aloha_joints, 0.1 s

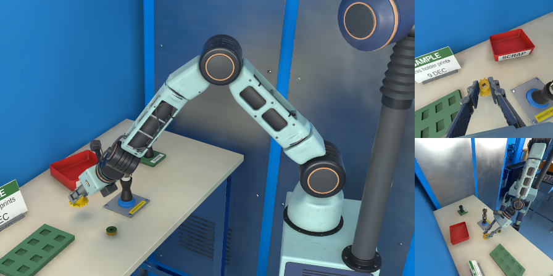R joints -5 39 0 107 -98 24 -54, 669 -59 930, 59 -36 -72, -52 -85 0, 26. Torso joints 370. Base. Camera 133 1187 1865, 13 -86 -49, -99 -17 4
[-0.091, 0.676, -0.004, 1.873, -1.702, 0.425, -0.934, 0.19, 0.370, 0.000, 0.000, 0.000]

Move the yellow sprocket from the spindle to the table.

[-0.087, 0.746, 0.000, 1.859, -1.856, 0.423, -0.781, 0.15, 0.370, 0.000, 0.000, 0.000]
